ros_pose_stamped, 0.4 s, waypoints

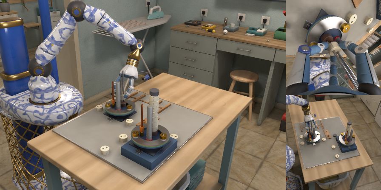R 428 198 934, 8 -53 -84, 11 -83 54, 34, tips 0 -23 146, 21 13 147, -24 13 147. Base. Camera 1227 -717 1538, -53 72 -45, 80 60 1
pose: {position: {x: 0.4276, y: 0.1983, z: 0.9342}, orientation: {x: 0.957, y: 0.064, z: 0.021, w: 0.281}}
gripper: {position: 0.0341}
thumb: {thumb_x: 0.0000, thumb_y: -0.0230, thumb_z: 0.1459}
index: {index_x: 0.0213, index_y: 0.0130, index_z: 0.1469}
middle: {middle_x: -0.0237, middle_y: 0.0134, middle_z: 0.1472}
base: {forward: 0.0000, left: 0.0000, turn_left: 0.000}

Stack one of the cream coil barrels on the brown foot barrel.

pose: {position: {x: 0.4282, y: 0.1997, z: 0.9152}, orientation: {x: 0.958, y: 0.064, z: 0.022, w: 0.279}}
gripper: {position: 0.0187}
thumb: {thumb_x: 0.0000, thumb_y: -0.0223, thumb_z: 0.1457}
index: {index_x: 0.0158, index_y: 0.0105, index_z: 0.1450}
middle: {middle_x: -0.0171, middle_y: 0.0094, middle_z: 0.1450}
